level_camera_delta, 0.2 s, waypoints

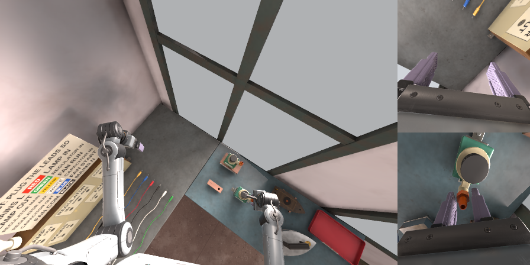R 304 985 -19, 0 100 0, 11 0 99, 31. L -331 783 227, 0 100 0, -99 0 16, 94. Base. Camera 1097, 0 93 36, 100 0 0

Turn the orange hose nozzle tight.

R500500500500486500500 B500500500
